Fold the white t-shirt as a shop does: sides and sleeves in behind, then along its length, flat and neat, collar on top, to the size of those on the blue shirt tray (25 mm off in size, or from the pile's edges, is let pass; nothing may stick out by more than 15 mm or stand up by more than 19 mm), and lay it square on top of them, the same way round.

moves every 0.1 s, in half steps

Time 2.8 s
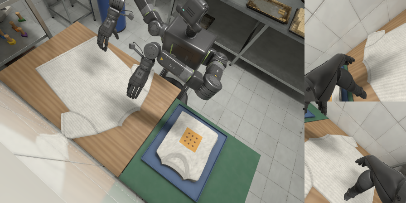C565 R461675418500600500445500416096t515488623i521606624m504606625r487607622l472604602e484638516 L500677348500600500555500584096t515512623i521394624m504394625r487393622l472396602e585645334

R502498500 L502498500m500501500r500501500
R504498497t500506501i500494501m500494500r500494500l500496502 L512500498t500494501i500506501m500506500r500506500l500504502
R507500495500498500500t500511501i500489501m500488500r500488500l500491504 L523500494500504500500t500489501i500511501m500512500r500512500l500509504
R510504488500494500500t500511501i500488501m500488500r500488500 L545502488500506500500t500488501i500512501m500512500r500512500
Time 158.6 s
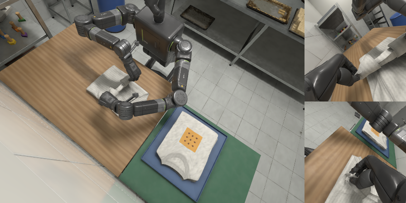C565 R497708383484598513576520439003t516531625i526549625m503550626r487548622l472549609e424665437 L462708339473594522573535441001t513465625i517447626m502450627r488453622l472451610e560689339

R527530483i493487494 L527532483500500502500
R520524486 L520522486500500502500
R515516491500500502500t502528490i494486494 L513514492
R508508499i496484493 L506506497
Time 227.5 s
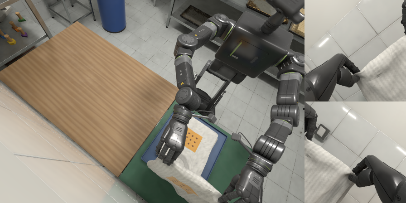C565 R532637255475575439472434430001t523536625i522554627m505550626r488547621l473549610e557631379 L577637224459575449547566559002t512466625i523450625m505447627r487452622l472451610e671644304

R497520494 L497520494
R500520500 L500520500498500500500
R505520507 L505520505
R508518511500500500500 L508520511500500500500
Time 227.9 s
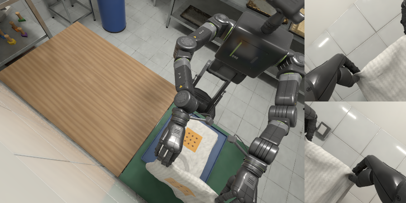C565 R532642254475575438472434431001t523536625i522554627m505550626r488547621l473549610e557634378 L576642224459575448547567558002t512466625i523450625m505447627r487452622l472451610e670646304

R509518515502500500500 L511518514504500499500
R511518518504500499500e490500512 L513518518504500497500e517514491
R514518520506500499500e488500512 L514516520504500497500
R514514522506500497500 L514514520504500497500
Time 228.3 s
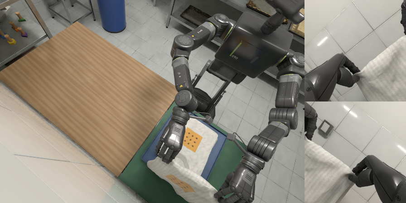C565 R533646257475577441471436429001t523536625i522554627m505550626r488547621l473549610e555635381 L578646227460576449548565560002t512466625i523450625m505447627r487452622l472451610e674650302

R516512522 L516512522506500497500
R514512524504500497500 L516512524505500495500
R517512525506500499500 L517510525
R517510527 L517512525504500497500
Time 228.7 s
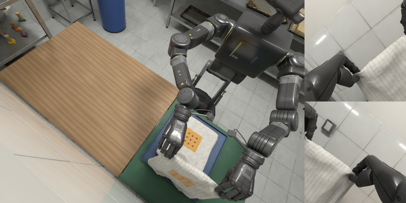C565 R536649261476579443470438427001t523536625i522554627m505550626r488547621l473549610e551636385 L581649231462579452549562562002t512466625i523451625m505447627r487452622l472451610e678653301

R517510525504500499500 L519512525504500497500
R517512525504500497500 L518510523504500497500
R516512524506500497500 L516512524504500497500
R516512524 L516512524504500497500
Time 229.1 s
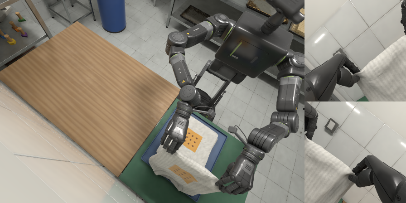C565 R539652266477581445469441426001t523536625i522554627m505550626r488547621l473549610e548637388 L584652235463581454550559563002t512466625i523451625m505447627r487452622l472451610e682657300

R516512524504500499500 L514512524504500497500
R516512524504498499500 L514512524504500497500
R516512522e492498510 L516512522504500497500
R514512522504500497500 L516512522
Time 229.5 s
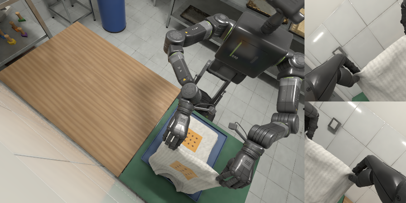C565 R542654269478582447469442424001t523536625i522554627m505550626r488547621l473549610e546638392 L586654239465582455551557564002t512466625i523451625m505447627r487452622l472451610e685660300

R516514522 L516514522502500498500
R514512524 L516514522502500498500
R516514524502500500500 L516514524e518508499
R516514524504500499500 L514516524504500499500
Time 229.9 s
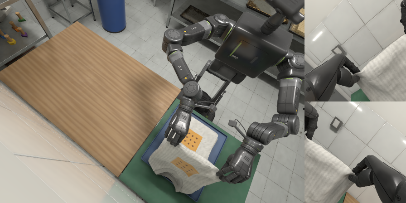C565 R545658274479583448468444423001t522536625i522554627m505550626r488547621l473549610e544639395 L589658244466583456552556565002t512466625i523451625m505447627r487452622l472451610e689663300

R514516522 L514514522
R514518522 L514516522502500498500
R514516520502498500500 L514516520502500498500
R514512520 L514514520
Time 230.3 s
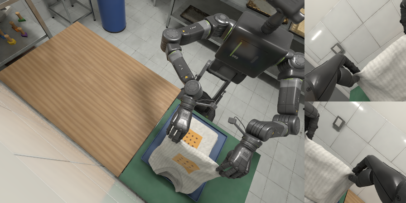C565 R547661277479584449468445423001t522536625i522554627m505550626r488547621l473549610e543640397 L591661247467584457552554566002t512466625i523451625m505447627r487452622l472451610e692665300

R508508513502500500500
R505502507 L505502507
hold
L502498502
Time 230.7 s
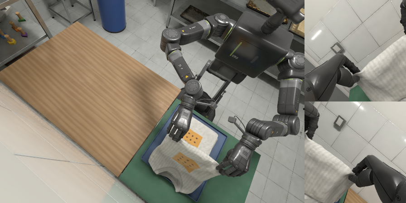C565 R548663279479584450468446422001t522536625i522554627m505550626r488547621l473549610e542641398 L592662248467584458552554566002t512466625i523451625m505447627r487452622l472451610e693667300

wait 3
L502496502
hold
L502496500
hold
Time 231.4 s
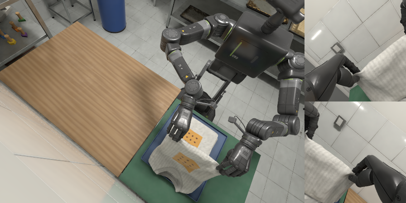C565 R548662279479584450468446422001t522536625i522554627m505550626r488547621l473549610e542641398 L592662248467584458552554566002t512466625i523451625m505447627r487452622l472451610e693666300

L502496502
hold
hold
R505502507 L507504507
R508508513 L511510514
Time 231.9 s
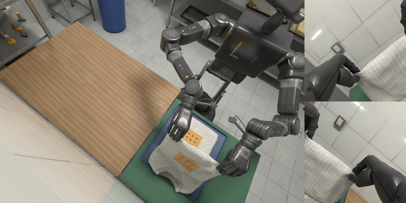C565 R548663279479584450468446422001t522536625i522554627m505550626r488547621l473549610e542641398 L593663249467584458552554566002t512466625i523451625m505447627r487452622l472451610e693667300

R511512516 L513512516502500500500
R511510516502500500500 L511510516
R509510515 L509510515
R509510515 L508510513
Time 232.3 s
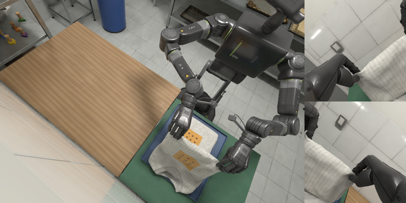C565 R550665282479585451468447422001t522536625i522554627m505550626r488547621l473549610e541643400 L595665251467585458552553566002t512466625i523451625m505447627r487452622l472451610e696669300

R508510513 L508506511500500498500
R508506511 L508506511
R508504509 L508506511
R506504509 L508506509
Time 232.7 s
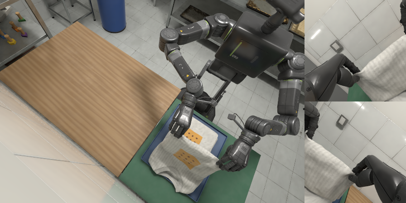C565 R551667284479585451468447422001t522536625i522554627m505550626r488547621l473549610e541644401 L596667253468585458553553566002t512466625i523451625m505447627r487452622l472451610e697670301

R505504507 L505502507
R503502506 L503500506
R503500504
hold
hold
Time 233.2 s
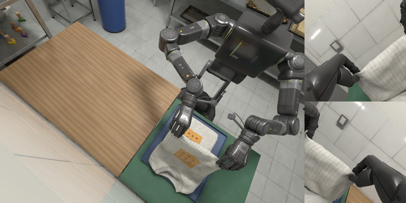C565 R552668284479585451468447422001t522536625i522554627m505550626r488547621l473549610e541645402 L596668254467585458553553566002t512466625i523451625m505447627r487452622l472451610e698671301

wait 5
R503500504500500498500 L503500506
R505502507 L505504507500500502500
R506506509 L508508509
R508508511 L508508509
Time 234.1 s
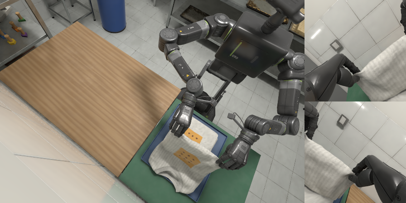C565 R552669285480585451467447422001t522536625i522554627m505550626r488547621l473549610e540645402 L597669255467585458552553566002t512466625i523451625m505447627r487452622l472451610e698672301

R510510512 L508510513
R513512514 L511514514
R513516516e495504509 L513516516
R513518518 L515518518e516510501
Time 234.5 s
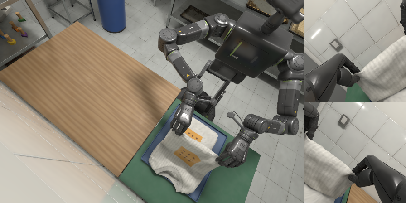C565 R554672287480585451467447422001t522536625i522554627m505550626r488547621l473549610e540647404 L598672257467585458552553566002t512466625i523451625m505447627r487452622l472451610e701675302

R514520520 L516522520
R514520522 L516522522
R516524522 L516524522
R516524522 L514522522
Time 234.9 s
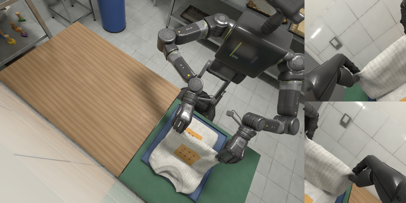C565 R557677292480585451467447422001t522536625i522554627m505550626r488547621l473549610e539649406 L601677261467585458552553567002t512466625i523451625m505447627r487452622l472451610e704677303

R516524522 L514522522
R514524522 L516524522
R516522522 L516522522
R516522522 L516524522502500500500
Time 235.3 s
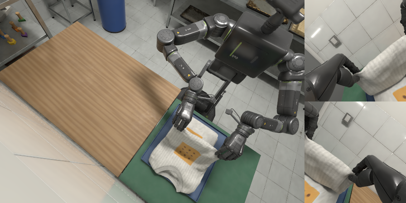C565 R559682295480585451467447422001t522536625i522554627m505550626r488547621l473549610e538652408 L604681265467585458552553567002t512466625i523451625m505447627r487452622l472451610e708681304

R516522522 L516522522
R514522522 L516522522
R516524522 L516522522
R516522522 L516522522
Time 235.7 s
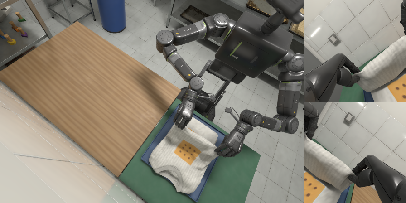C565 R562687299480585451467447422001t522536625i522554627m505550626r488547621l473549610e538656410 L607687269467585459552553567002t512466625i523451625m505447627r487452622l472451610e711684306

R516524524 L516524522
R516522522e498508511 L514524524
R516522522 L514522522
R514522522 L516522522e519508507
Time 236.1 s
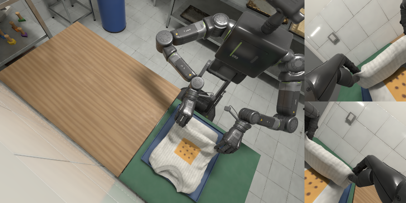C565 R565692304480585451467447422001t522536625i522554627m505550626r488547621l473549610e538658412 L610691273467585459552553567002t512466625i523451625m505447627r487452622l472451610e714687308

R514522522 L516522522
R516522522 L516522524
R516522522 L514522524498500500500
R516524524 L516524522
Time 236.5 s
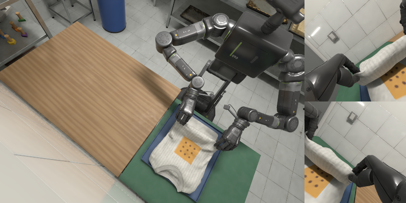C565 R568697308480585451467447422001t522536625i522554627m505550626r488547621l473549610e538661414 L612696277467585458552553567002t512466625i523451625m505447627r487452622l472451610e718689310

R514524524 L516522522
R516522524498500500500 L516522522
R516522522 L516522524
R516522522 L516522524
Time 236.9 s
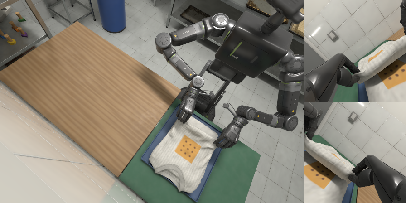C565 R571701312480584450467446422001t522536625i522554627m505550626r488547621l473549610e539665416 L615701281467585458552553566002t512466625i523451625m505447627r487452622l472451610e721692313

R516520524 L516522524
R514520524498498500500e500508512 L514520524498500502500
R516520524 L516522524
R516520524498500500500 L516520524
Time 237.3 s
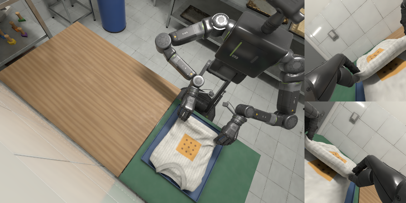C565 R574706316480584449468446422001t522536625i522554627m505550626r488547621l473549610e539667418 L618706285466584458552554566002t512466625i523451625m505447627r487452622l472451610e725695316

R516520524 L517520525498500500500
R517522525498500502500 L517520525
R517520525 L517520525498500502500e521506513
R517520525496500503500 L517518525498500502500
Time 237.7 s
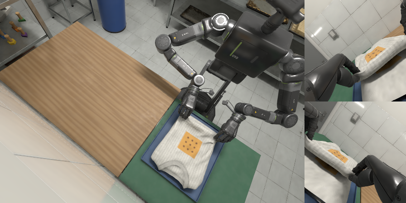C565 R577710320479583449468445423001t523536625i522554627m505550626r488547621l473549610e540671420 L621710290465583457551556566002t512466625i523451625m505447627r487452622l472451610e728697319

R516516524 L516518524496500503500
R516516524496500501500 L514518524
R514514522 L514514522498502502500
R511514518498500500500 L512512520498502502500
